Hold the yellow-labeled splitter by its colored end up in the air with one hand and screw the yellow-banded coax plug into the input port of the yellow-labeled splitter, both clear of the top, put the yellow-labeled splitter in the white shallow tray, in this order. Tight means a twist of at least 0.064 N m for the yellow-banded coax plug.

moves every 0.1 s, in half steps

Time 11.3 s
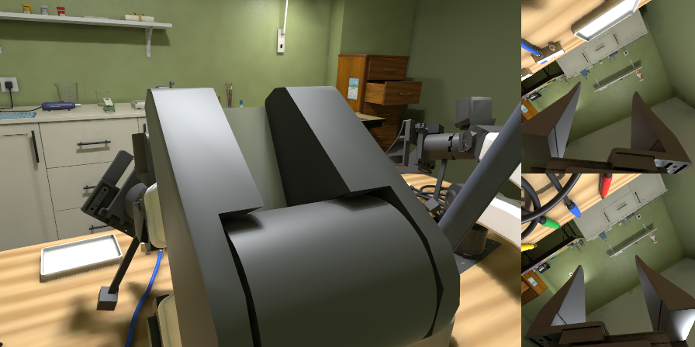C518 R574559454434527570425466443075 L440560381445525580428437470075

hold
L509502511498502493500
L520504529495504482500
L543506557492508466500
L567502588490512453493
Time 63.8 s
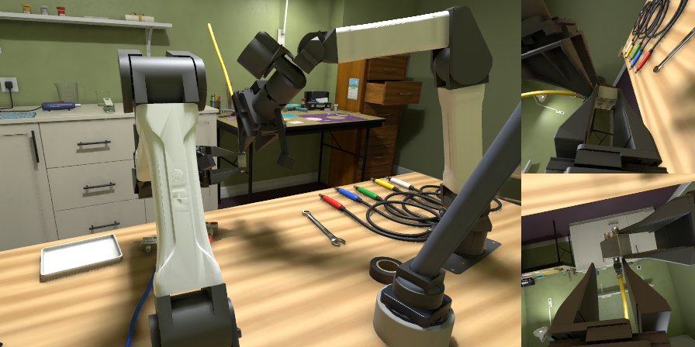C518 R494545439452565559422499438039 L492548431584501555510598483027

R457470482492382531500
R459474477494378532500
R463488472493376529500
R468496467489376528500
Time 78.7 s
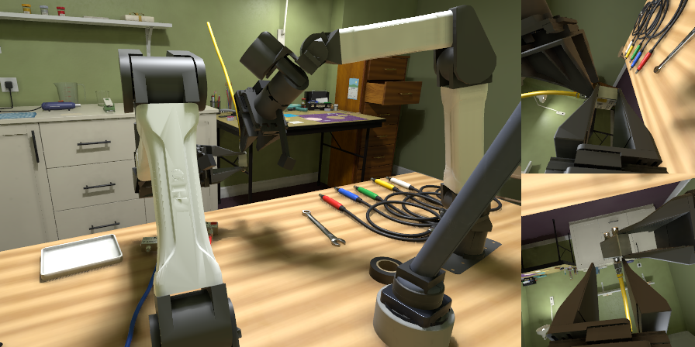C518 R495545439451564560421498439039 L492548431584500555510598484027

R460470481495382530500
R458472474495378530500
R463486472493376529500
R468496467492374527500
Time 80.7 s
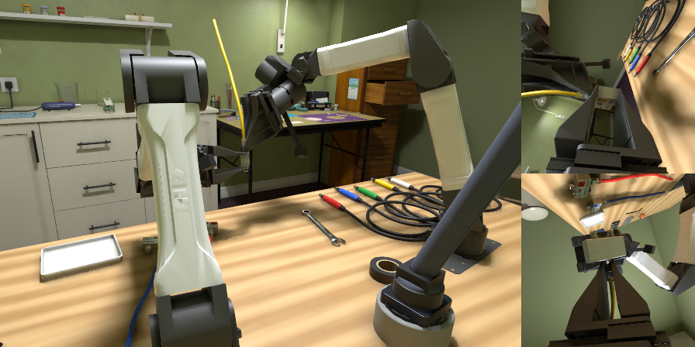C518 R490545436432543440559483421011 L493548430585500553510598484027

R499488489502540494500
R499486491505568491500
R496486492506594487500
R492484498505612485500
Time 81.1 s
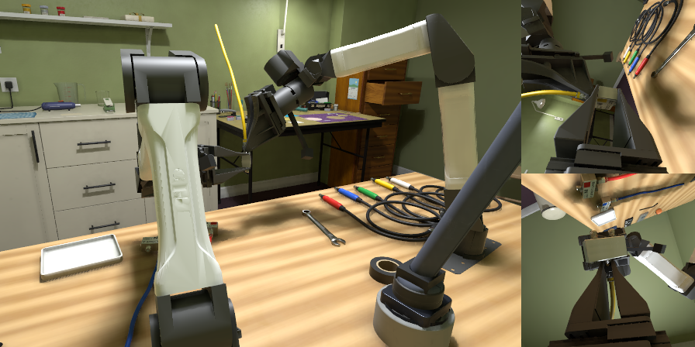C518 R491545435423547457541484410011 L493548429586500551509598484027

R489486503505622485500
R488492505503628482500
R488500505503630482500
R492500506505632483500
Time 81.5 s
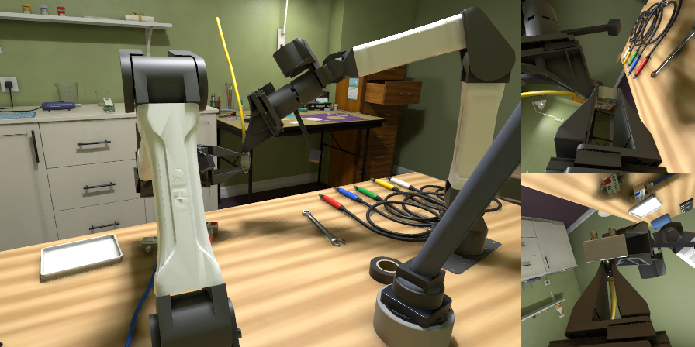C518 R490545436418557504488489401011 L493548429586500551509598484027

R498500508507632485500
R504498508507632485500
R504498508508630488500
R508498507509620490500
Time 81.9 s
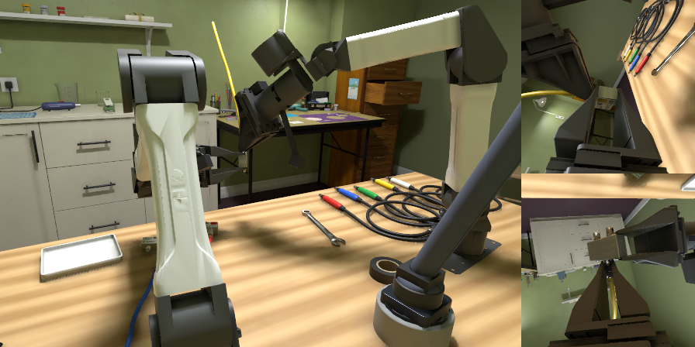C518 R489545437439562550436499424011 L492548429585500552509598484027

R511496504510602495500
R515498500506574500500
R516498497503548503500
R514500494
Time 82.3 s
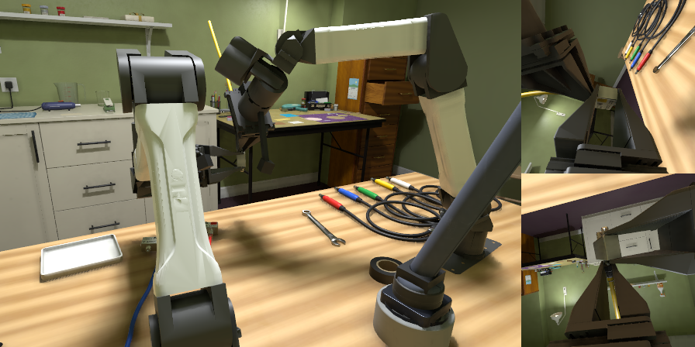C518 R489545438466560572411505455011 L491548430584500554510598484027

R513500493499516502528
hold
hold
hold
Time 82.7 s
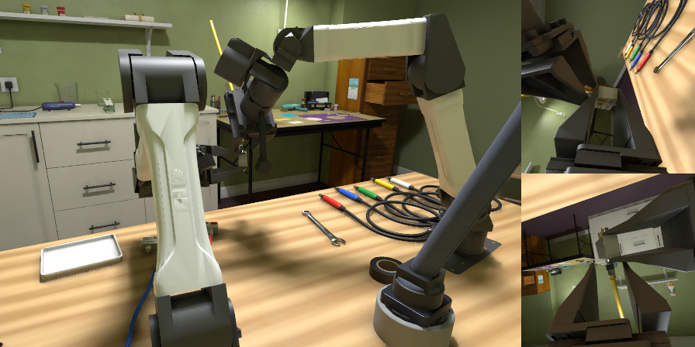C518 R491544438470560574408503460039 L492548431584500554510598484027

R497502495502498501500
R495492496498482506500
R493480496494462511500
R491476495493438517500
